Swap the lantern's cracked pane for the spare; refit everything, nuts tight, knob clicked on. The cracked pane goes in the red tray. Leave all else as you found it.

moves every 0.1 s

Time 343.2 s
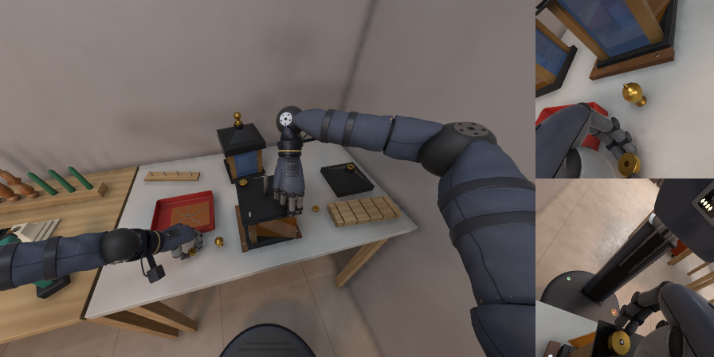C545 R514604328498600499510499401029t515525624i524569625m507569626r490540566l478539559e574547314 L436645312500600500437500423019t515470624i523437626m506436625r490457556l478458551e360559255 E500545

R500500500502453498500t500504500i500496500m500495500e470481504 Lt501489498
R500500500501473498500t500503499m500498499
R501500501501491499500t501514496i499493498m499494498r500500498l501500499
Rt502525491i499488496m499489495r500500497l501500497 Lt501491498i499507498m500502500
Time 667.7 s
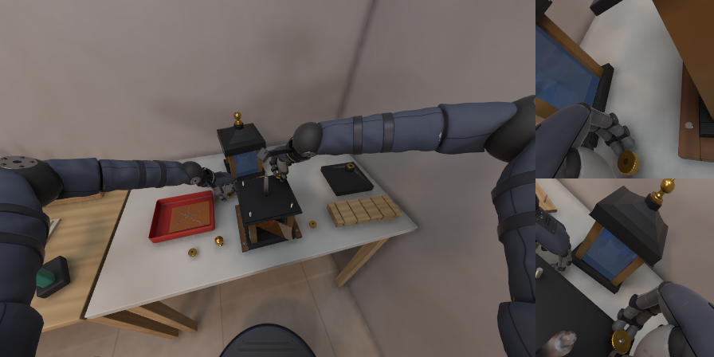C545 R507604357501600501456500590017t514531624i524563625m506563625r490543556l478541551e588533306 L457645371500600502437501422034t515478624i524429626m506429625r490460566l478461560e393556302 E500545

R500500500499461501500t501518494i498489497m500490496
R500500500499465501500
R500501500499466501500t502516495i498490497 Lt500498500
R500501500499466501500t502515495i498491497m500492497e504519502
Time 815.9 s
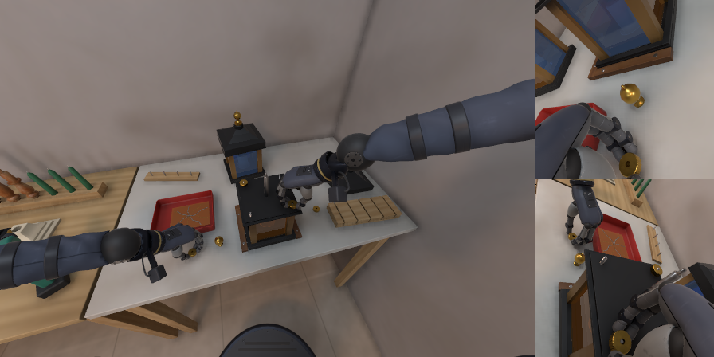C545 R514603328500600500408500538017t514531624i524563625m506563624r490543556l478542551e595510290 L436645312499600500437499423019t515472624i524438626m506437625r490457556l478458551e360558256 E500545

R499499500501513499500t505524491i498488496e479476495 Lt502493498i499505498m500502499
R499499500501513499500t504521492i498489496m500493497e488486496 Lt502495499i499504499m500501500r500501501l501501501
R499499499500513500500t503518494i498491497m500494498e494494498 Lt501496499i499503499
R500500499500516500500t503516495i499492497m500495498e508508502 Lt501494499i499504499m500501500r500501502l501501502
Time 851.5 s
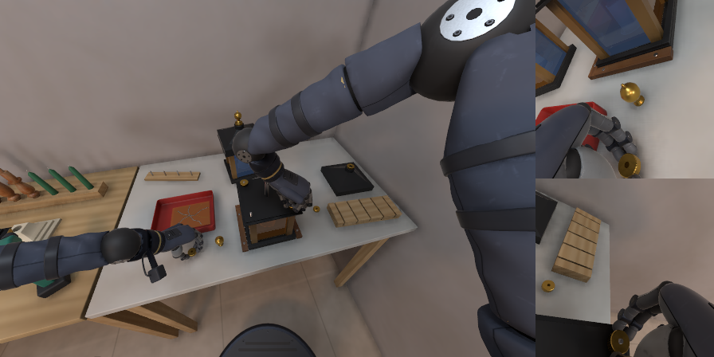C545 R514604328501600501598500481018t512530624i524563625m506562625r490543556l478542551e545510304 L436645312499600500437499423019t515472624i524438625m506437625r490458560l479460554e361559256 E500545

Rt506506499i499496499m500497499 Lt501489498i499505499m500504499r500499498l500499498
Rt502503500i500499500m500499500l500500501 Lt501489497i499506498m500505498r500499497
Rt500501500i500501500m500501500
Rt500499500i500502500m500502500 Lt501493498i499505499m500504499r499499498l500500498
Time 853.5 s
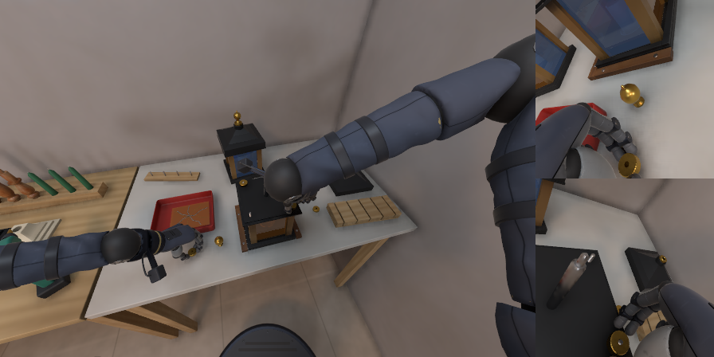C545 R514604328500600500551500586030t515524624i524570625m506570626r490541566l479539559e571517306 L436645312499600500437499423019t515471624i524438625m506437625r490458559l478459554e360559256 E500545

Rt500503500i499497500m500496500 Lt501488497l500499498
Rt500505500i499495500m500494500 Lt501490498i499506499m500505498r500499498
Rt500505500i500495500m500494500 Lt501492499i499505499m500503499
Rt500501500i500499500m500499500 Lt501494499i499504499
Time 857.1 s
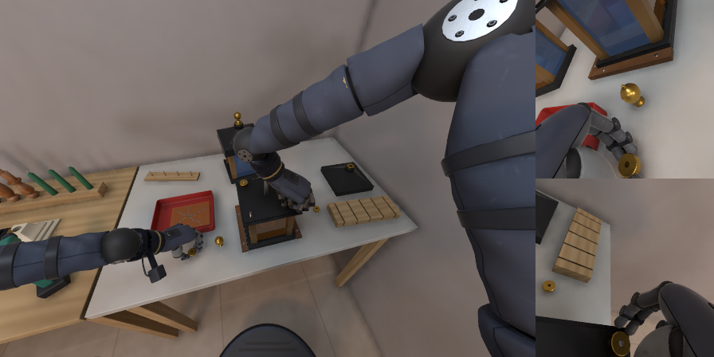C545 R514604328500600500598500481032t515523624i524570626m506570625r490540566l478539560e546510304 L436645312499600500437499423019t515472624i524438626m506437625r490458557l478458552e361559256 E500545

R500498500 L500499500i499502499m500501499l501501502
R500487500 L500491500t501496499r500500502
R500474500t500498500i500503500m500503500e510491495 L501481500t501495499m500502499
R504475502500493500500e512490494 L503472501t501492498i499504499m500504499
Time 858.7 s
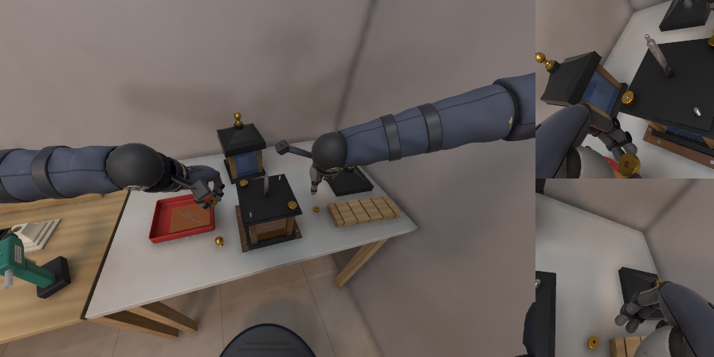C545 R533602345501600500531500595037t515521624i524573626m506573625r490540566l478539560e595519296 L461596326500600499464499407018t515471624i524438625m506437625r490457556l478458551e375539282 E500545

R515530513500469501500e543544489 L528497503501465500500t501487497i499507499m500506499e551480549
R515539512501471500500e535547490 L524499500500463500500t501486496i499507498m500506498e554484545
R513547511501473500500e526544492 L520500499500463500500i499508498e555487538
R512552510500474501500e520543493 L516500497500463500500t501490497i499506498m500505498l500500499e554490531
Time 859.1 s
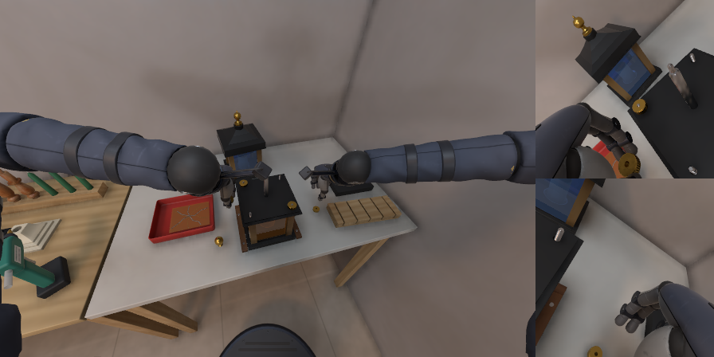C545 R539617350501600500487500599037t515521624i524573626m506573625r490540566l478539560e609537293 L472595326500600500516500401018t515471624i524438625m507437625r490457556l478458551e396532301 E500545

R512553510500475501500e513538495 L514500497500463500500t501493498i499504499m500503499e552492525
R511547509500479501500e508532497 L513500496500463501500t500494499i499503499m500502499l501500500e551482517
R508537507500484501500e503524499 L512500496500463501500t500495499r500500501l501501502e551471508
R505521504501491501500 L511500496500463500500t501496499i500502499r500501503e548468501
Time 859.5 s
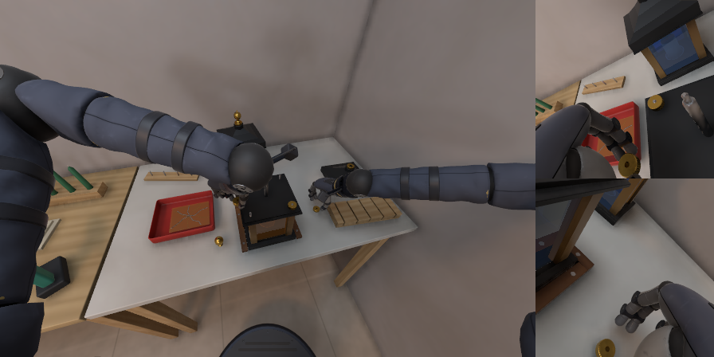C545 R543636354501600500457500590037t515521624i524573626m506573625r490540566l478539560e613550291 L477595325499600500565501424019t515472624i524438625m507436625r490457556l478459551e418524308 E500545

R502508501 L510499495500463500500m500502499l500501503e542479501
R500501500500500500500 L509499495500463500500t501495499r500501503e537484499
R499500500 L509499495500463500500t501491498i499504499m499504499r500500501e534484496
L509500495500463500500t501487497i499507498m499506498r500500499l500500499e532484494
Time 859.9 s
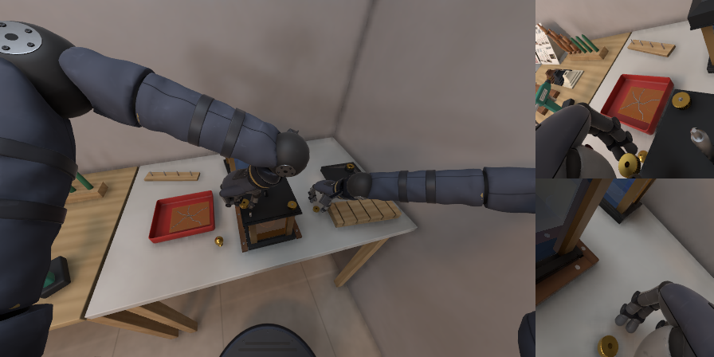C545 R544638354500600500455500589037t515521624i524573626m506573625r490540566l478539560e613551292 L482595323499600500595501469019t515471624i524438625m506437625r490458560l478460554e435516308 E500545

L509500494499465500500t501485496i498508498m499507498r500499498l500499498e539470483
L507499495500470500500t501487497m500506498r500499497e544461472
L505498497501475500500t501489497i499506498m500505498l500499498e540468472
L503499498500485499500t501492498i499505499m500503499e523484483
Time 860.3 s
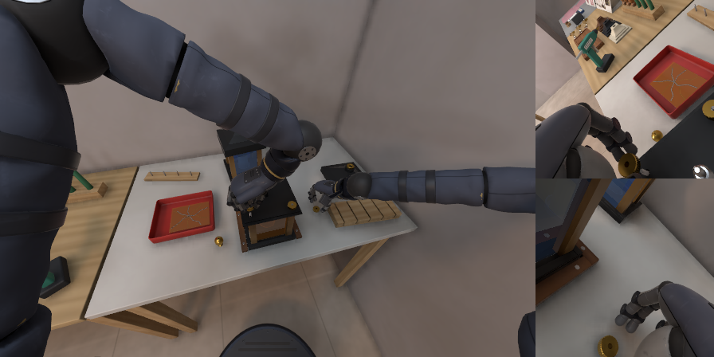C545 R544639354500600500455500589037t515521624i524573626m506573625r490540566l478539560e612551292 L485595321499600500599501514018t515471624i524438625m506437625r490457557l478459552e451503299 E500545

Lt500494499i499504499m500502499
Lt500496499i499503499m500501499r500500501l501500501
Lr500501502l501501502
L500499499t500496499i500502499m501501500r500501503l501501503
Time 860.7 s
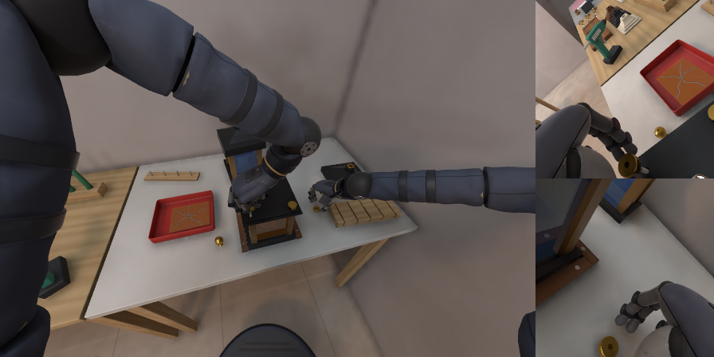C545 R544638354500600500455500589037t515521624i524573626m506573625r490540566l478539560e613551291 L485595321500600500598500519019t515472624i524438625m506437625r490458558l478459552e454502297 E500545

Lm500502500r500501503
Lt501494499i500503500
L500499499m500503499
Lt501495499i499503499
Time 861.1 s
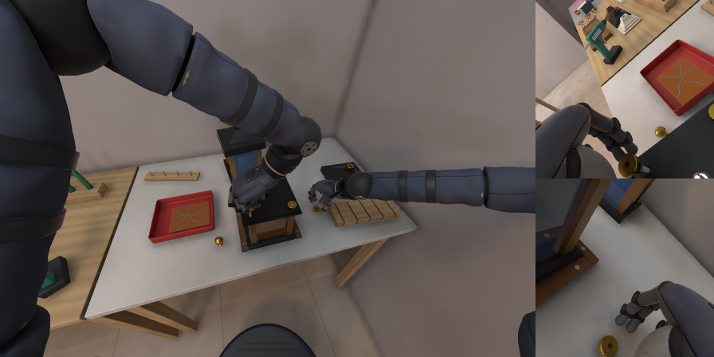C545 R544638354500600500455500589037t515521624i524573626m506573625r490540566l478539560e613551292 L485595321500600500598500519019t515471624i524438626m506436626r490459560l479459554e453501297 E500545

Lm500502499
hold
Lt500496499l500501501
L500502500
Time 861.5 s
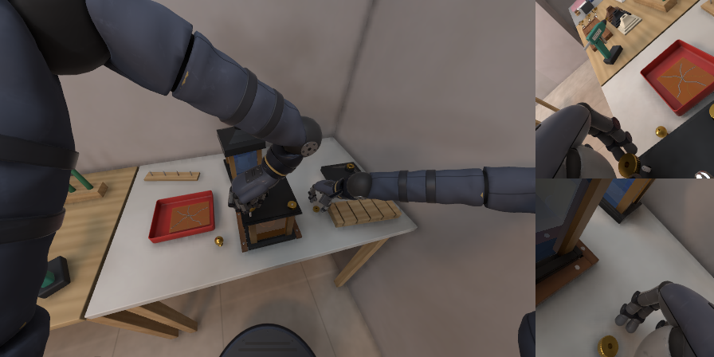C545 R544638354500600500455500589037t515521624i524573626m506573625r490540566l478539560e613551292 L485594321500600500598500518019t515472624i524438625m506436625r490459561l479460555e453501297 E500545

L499508500t500495499e505501500
L498512501e507502500
L499512501e506502501
L499510500t501495499e505503501
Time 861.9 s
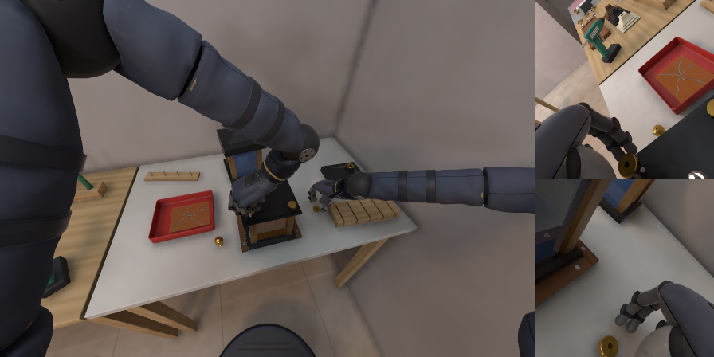C545 R544638354500600500455500589037t515521624i524573626m506573625r490540566l478539560e613551292 L485599321500600500598500519019t515472624i524438625m506436625r490459561l478460555e455502297 E500545

L500507500501500500500
L500505500
hold
hold
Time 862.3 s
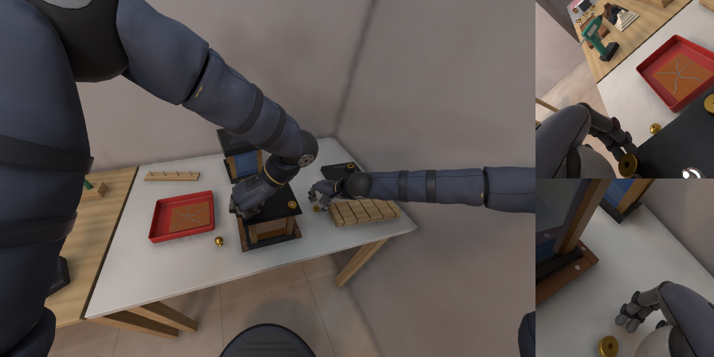C545 R544638354500600500455500589037t515521624i524573626m506573625r490540566l478539560e613551292 L485601321500600500598500519020t515472624i524438625m506436625r490459561l478460555e457503297 E500545

hold
hold
hold
L499500500
L499501500
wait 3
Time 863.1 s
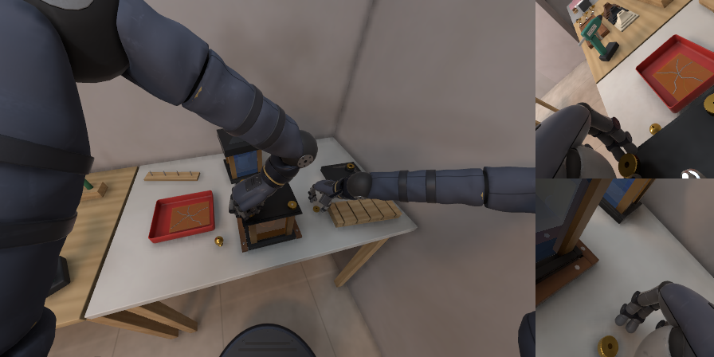C545 R544638354500600500455500589037t515521624i524573626m506573625r490540566l478539560e613551292 L485601321500600500598500519020t515472624i524438625m506436625r490459561l478460555e456503297 E500545

L500503500
L500506499e505502501
L500505499e505501500
Le502500499
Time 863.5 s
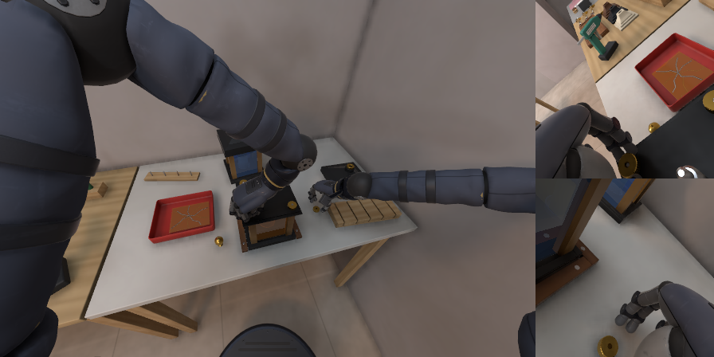C545 R544639354500600500455500589037t515521624i524573626m506573625r490540566l478539560e613551292 L485603321499600500598500519019t515472624i524438625m506437625r490459561l478460555e458504298 E500545

Lm500502499
Lt500494498r500500499l500499499
L500500500500504500500t500493498
L499501499499523500500t500492498i499504499m500503499r500499498e485505508
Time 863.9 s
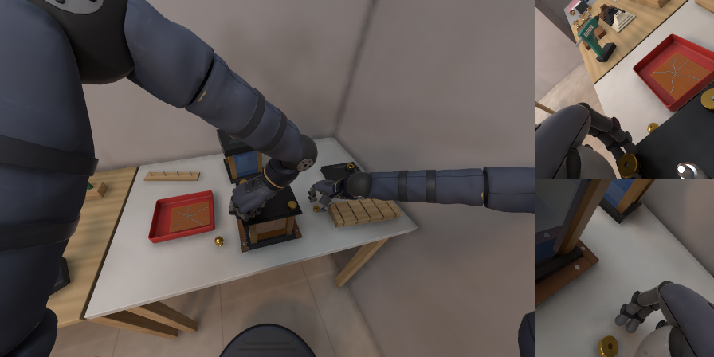C545 R544638354500600500455500589037t515521624i524573626m506573625r490540566l478539560e613551292 L485603321499600500599500513019t515471624i524438625m506437625r490459560l478459554e458503297 E500545

L499501499499544500500t500489498i499506499m500504499l501499498e466513518
L499500500500554500500t500488497i499507498m500505498r499499498e457518520
L499500500500557500500t499486496i499508498m500505498r499499498l500499498e453523518
L499501499500558500500t499488497i499506498m500504499r500499498e449526515
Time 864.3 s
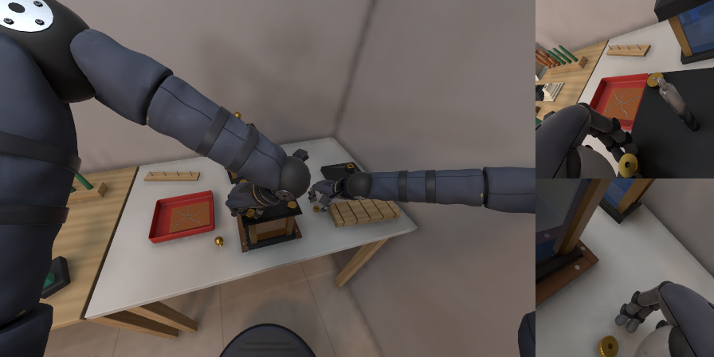C545 R544638354500600500455500589037t515521624i524573626m506573625r490540566l478539560e613551292 L485603321499600499579500439018t516471624i524438625m506438625r490457558l478458552e441510305 E500545

L499500500500557500500t498490498i499505499m500503500l500500499e448520508
L499500500500557500500t498493498i499504499m500502500r500500499
L499500499500557500500t498494498i500503499m500501499r500501500l501500500e448503489
L499500499500557500500t499495498i500502499m500500499r500501502l501501502e444504484
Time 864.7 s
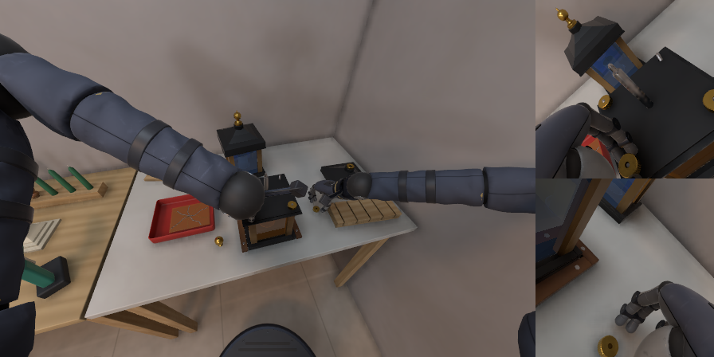C545 R544638354500600500455500589037t515521624i524573626m506573625r490540566l478539560e613551292 L485603321499600500508500400019t515472624i524438626m506437625r490458557l478458552e420515305 E500545

L499501499500557500500t499496499r500501503e442507480
L498500500500555499500t499495499i499503499m500502500r500501503l500501503e447507477
L498500500500552499500t500491498i499505499m500504499
L499500500500543500500t500485496i498508498m500507498r500500499l501500500
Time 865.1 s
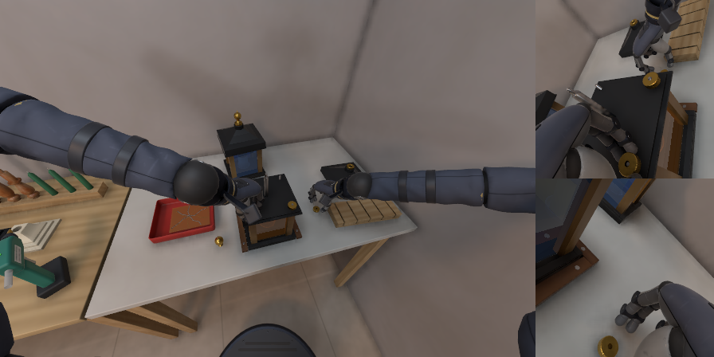C545 R544639354500600500455500589037t515521624i524573626m506573625r490540566l478539560e613551292 L485603321499600500436499423019t515471624i524437626m506437625r490459560l478460555e399518296 E500545

L499500500500532500500i498509497r500499498l500499498e489493488
L499500500500525499500t500488497i499508498m500506498r500499497
L499501500499523499500t499491498i499506498m500504499l500499498
L499500501500522500500t499493499m500503499r499499498
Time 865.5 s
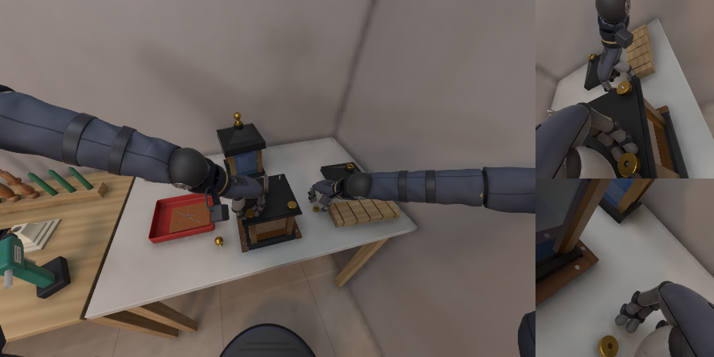C545 R544639354500600500455500589037t515521624i524573626m506573625r490540566l478539560e613551292 L485603321499600500412499452018t515471624i524438626m506437625r490458557l478459552e397514292 E500545

L499500501500523500500t500496499i499504499m500502499r499500499e492514502
L499500501500524500500r500500501l500501501e479539507
L499500501500525500500t499496499i500503500m501501500r500501502e477549509
L499501501500526500500t499496499r500501503l501501502
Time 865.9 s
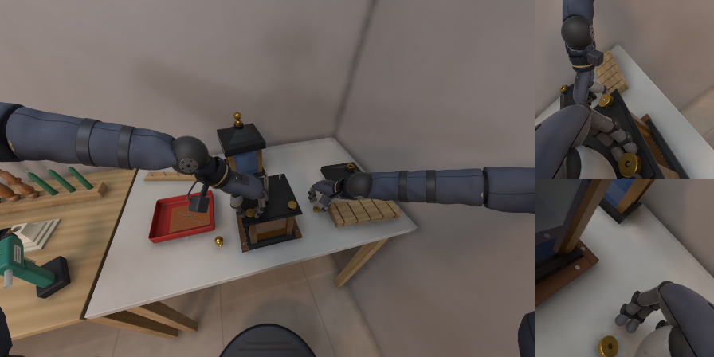C545 R544638354500600500455500589037t515521624i524573626m506573625r490540566l478539560e613551292 L485603321499600501401499485020t515471624i524437626m506436626r490458558l478459553e391526295 E500545

L499501500500528500500t499497499i500503499m500501500r500501503l501501503
L499500500500536500500t499498500r500501503
L499501501499544500500r500500503l500501502e514530519
L499501501499551500500r500500502l500500502
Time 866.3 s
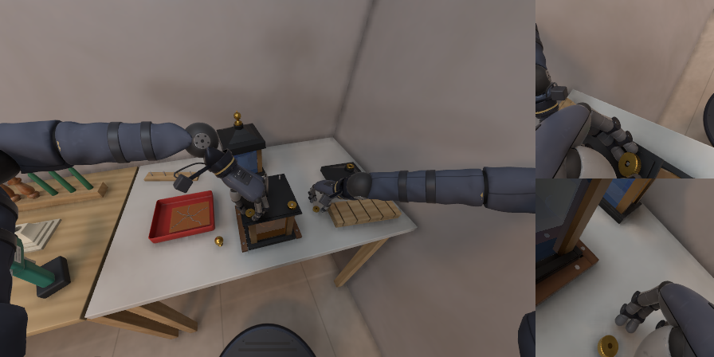C545 R544638354500600500455500589037t515521624i524573626m506573625r490540566l478539560e613551292 L485603321500600500408500540020t515471625i524437626m506436626r490459562l479461556e392540300 E500545

L500500500500555500500t500499499i499503499r500500502e536517526
L500501500500557500500
L500500500500557501500e547504523
L500500500500557501500t500497499m500502499
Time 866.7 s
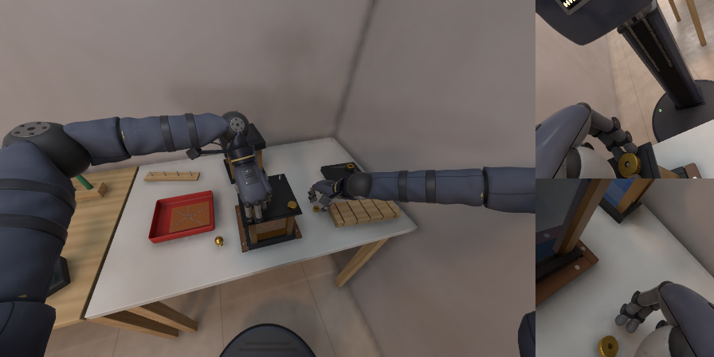C545 R544638354500600500455500589037t515521624i524573626m506573625r490540566l478539560e613551292 L485603321500600500468500595020t515472624i524437626m506436626r490459563l478460557e408546311 E500545

L500500500500557501500t500492499i499505499m500504499e548499516
L500500500500557501500t501487497i499508498m500506497r500500498l501500498e543496511
L500500500501556501500t501485496m500506497e541485507
L500500500501538501500t500495499i499503499m500502499r500500499l500500499e528484503
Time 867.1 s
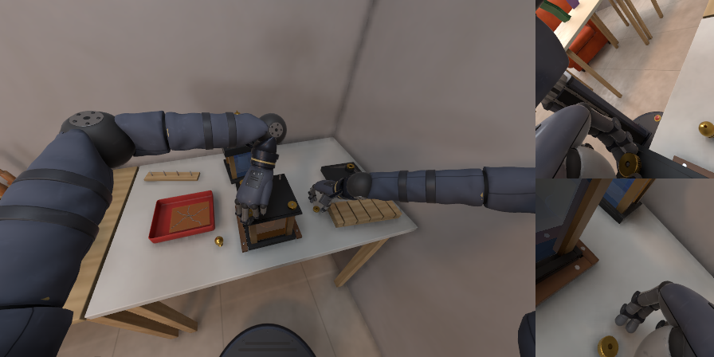C545 R544638354500600500455500589037t515521624i524573626m506573625r490540566l478539560e613551292 L485603321500600500539500592018t515471624i524438626m506438625r490459562l479460556e427544315 E500545

L500501500501516501500t500502500i500499500m500499501r500500501l500500501
L499501500t499503500i500498500m500497501r500500502
Lt499504500i500497500m500496500l500500501
L499500501500500500500t499504500i500496500m500495500
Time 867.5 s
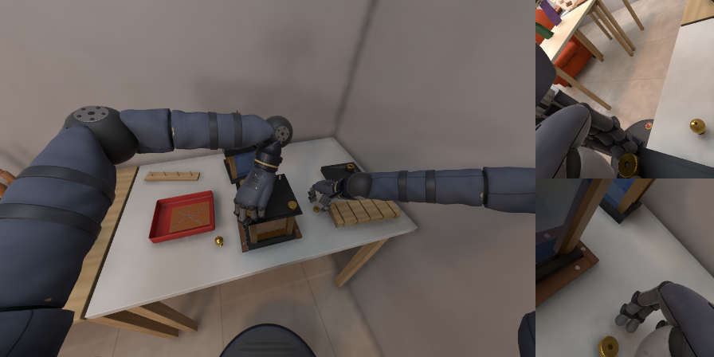C545 R544639354500600500455500589037t515521624i524573626m506573625r490540566l478539560e613551292 L485604321500600500551500586025t515475624i524435626m506434626r490459563l478460557e430542316 E500545

L500500500t500503500i500494500m500495500l500500501
Lt500501500m500497500r500500501
Li500498500r500500502l500500502
hold
L500500500500499500500
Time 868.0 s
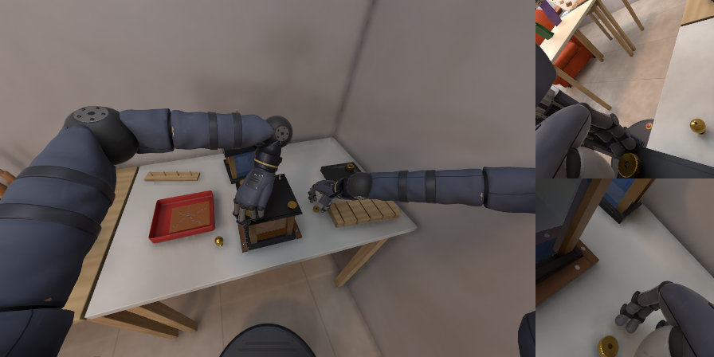C545 R544638354500600500455500589037t515521624i524573626m506573625r490540566l478539560e613551292 L485604321500600500551500586031t515476624i524430626m506430626r490459565l478460559e429542316 E500545

L500500500500483500500
L500500500501462500500l501501501e477501496
L499500500500450500500
L498500500500447499500e461499490
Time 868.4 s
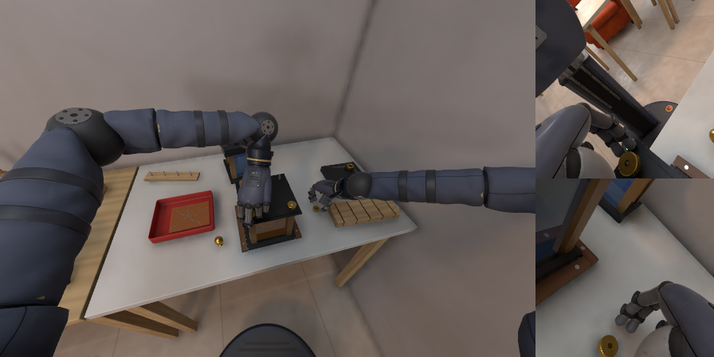C545 R544638354500600500455500589037t515521624i524573626m506573625r490540566l478539560e612551292 L485603321499600501508500600031t515476624i524430626m506430626r490459566l479461560e421542314 E500545

L499500500500447499500
L500499500500447500500e457495483
L500499499500447499500
L500499500501446499500e458488476
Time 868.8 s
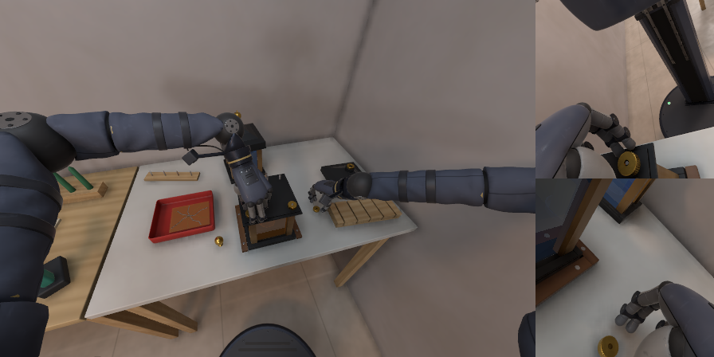C545 R544638354500600500455500589037t515521624i524573626m506573625r490540566l478539560e613551292 L485604321499600500436499577031t515476624i524430626m506430626r490459566l479461560e404541308 E500545

L500499500501446499500
L500499500501447499500e472476475
L500499499500453499500
L500499499500460499500e494463481
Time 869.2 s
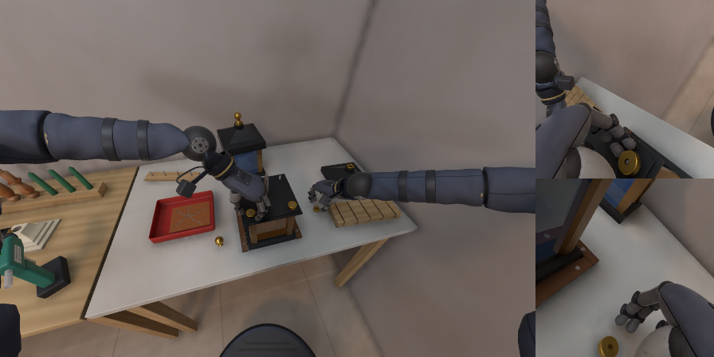C545 R544638354500600500455500589037t515521624i524573626m506573625r490540566l478539560e613551292 L485604321499600500401499512031t515476624i524430626m506430626r490459566l479461560e392532298 E500545

L501500499501465499500
L501499500501473500500
L501499499500482500500
L500500500500487500500e522467493
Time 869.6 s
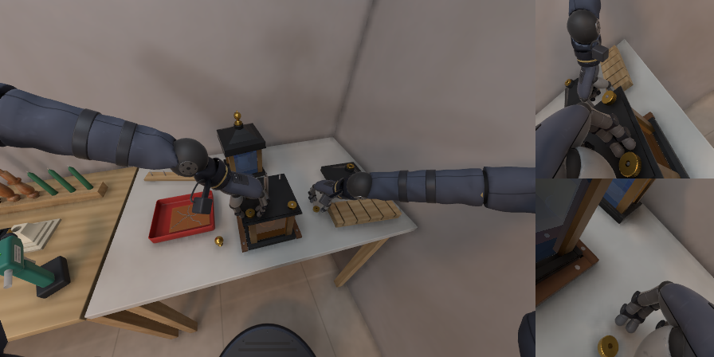C545 R544638354500600500455500589037t515521624i524573626m506573625r490540566l478539560e613551292 L485603321499600500404500472031t515476624i524430626m506430626r490459566l479461560e397515293 E500545

L500500500500488500500
L499500500500489500500e531465491
L499500500500489500500e523476493
L500500499500489500500e505495498
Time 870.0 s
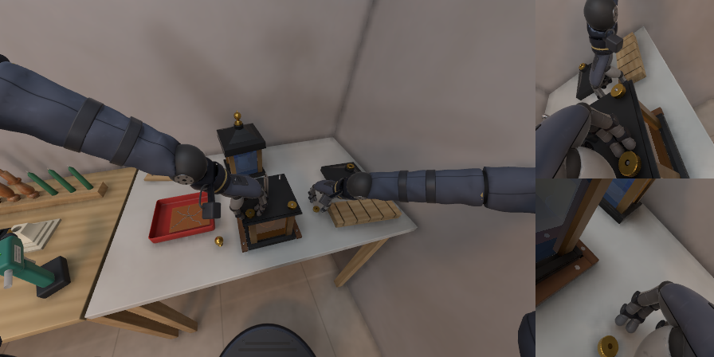C545 R544638354500600500455500589037t515521624i524573626m506573625r490540566l478539560e612551292 L484604321500600500410500457031t515476624i524430626m506430626r490459566l479461560e408502290 E500545

L500500499500488500500
L499500501500488500500
L499500501500480500500
L500500500500467500500e490523512
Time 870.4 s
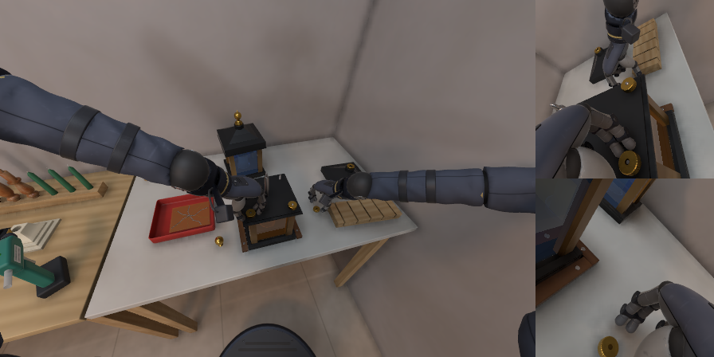C545 R544638354500600500455500589037t515521624i524573626m506573625r490540566l478539560e613551292 L485604321499600500421499439031t515476624i524430626m506430626r490459566l479461560e402509292 E500545

L501499500501457500500
L501499500501452500500e527504519
L501500500500448500500
L501500500500447500500e552494519
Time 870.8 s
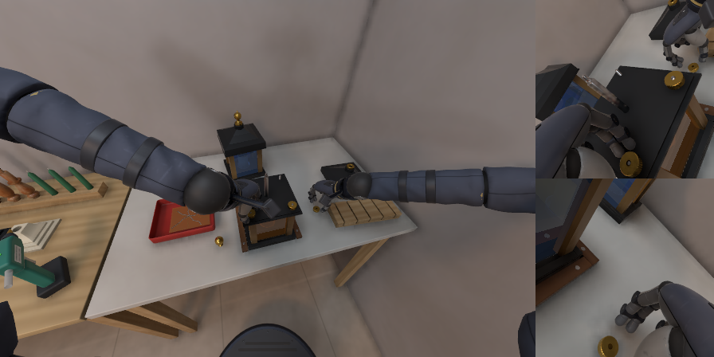C545 R544638354500600500455500589037t515521624i524573626m506573625r490540566l478539560e613551292 L485604321500600500477500403031t515476624i524430626m506430626r490459566l479461560e410512299 E500545

L501500499500447501500
L501500499500447501500e547508518
L500501499500447501500e537522520
L499501499499447501500
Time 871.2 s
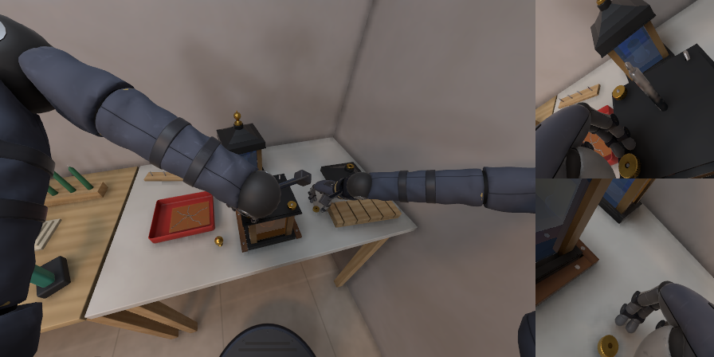C545 R544638354500600500455500589037t515521624i524573626m506573625r490540566l478539560e612551292 L485603321500600501552501415031t515476624i524430626m506430626r490459566l479461560e428516307 E500545

L499501499499447500500e532511509
L500501499500446500500e530504504
L501501498499449501500t500495500i500506500m500506500e530494498
L501501498499456501500e542467480
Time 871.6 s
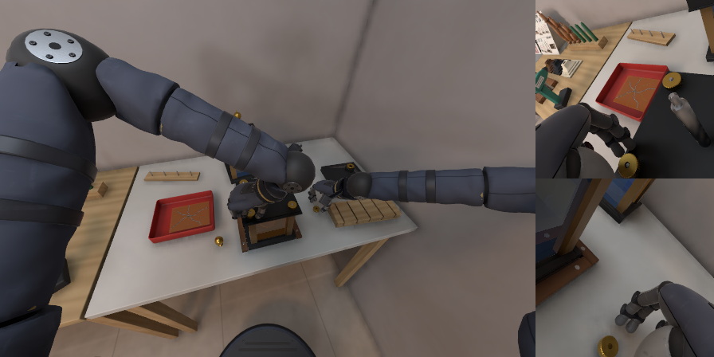C545 R544638354500600500455500589037t515521624i524573626m506573625r490540566l478539560e613551292 L485604321500600500597500475029t515475624i524432626m506431626r490459566l479461560e441518309 E500545

L500499499500462500500t500495500e552454466
L500498500501469500500t500498499i499502499m500501499e545465468
L500498501500482499500t501488497i499506498m500504498r500500499l500499498e524485483
Lt502480494i498510497m500508496r500500497l501500497
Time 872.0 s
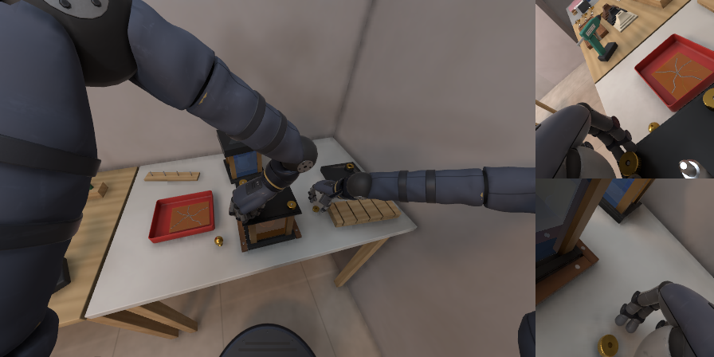C545 R544638354500600500455500589037t515521624i524573626m506573625r490540566l478539560e612551292 L484603321499600501598501519020t515471624i524436625m506436625r490459565l479461559e458504298 E500545

Lt503472489i498515494m500513494l501500497
Lt504474490i498514495r500500497l501500497
L499500500500507500500t505472489i498515495m499513495r500500497e496501502
L499500500500526501500t504474490i498513496m499512495l500500498e481506510
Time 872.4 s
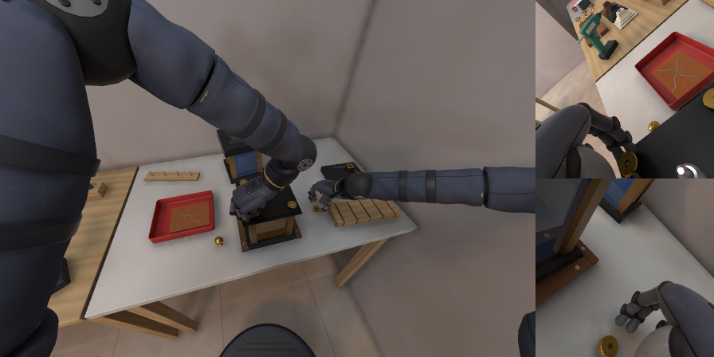C545 R544638354500600500455500589037t515521624i524573626m506573625r490540566l478539560e612551292 L485604321500600500599500516017t514470624i524438625m506438624r490459562l479461556e457504298 E500545

L498500500500544500500t503479493i498511497m499509497r500500497l500500498e465514518
L498500501500552500500t501488496i498507498m500505498l500500498e461514516
L499500501500553500500t501490497i498506498m500504499r500499497l500499498e458518515
L500500500500553500500t501491498i499504499m500502500l500499498e453523515
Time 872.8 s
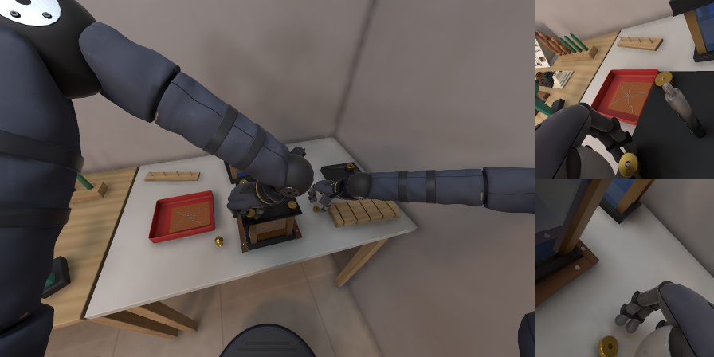C545 R544639354500600500455500589037t515521624i524573626m506573625r490540566l478539560e613551292 L485604321499600500590500457018t515471624i524438625m506439624r490460559l479461553e442510304 E500545

L500500500500553500500t501491499r500499498e451520509
L500500501500552500500t500492498l500499499
L500500500500552500500t500493498i500504499m501501499r499499499l500499499
L500500500500553500500t500494498i500503499e449501487
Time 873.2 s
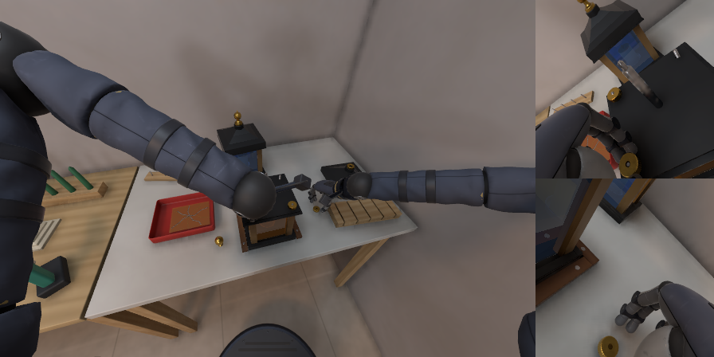C545 R544638354500600500455500589037t515521624i524573626m506573625r490540566l478539560e613551292 L485603321499600500525500403019t515472624i524437625m506438625r490458557l478459551e422515305 E500545

L500500500500553499500r500499500l500500501
L500500500500553499500t500492498i499504499m500503499r500500501e447505479
L500500500500551500500t500487497i499507498m499505498
L500500499500546500500t501481494i498510497m499508497
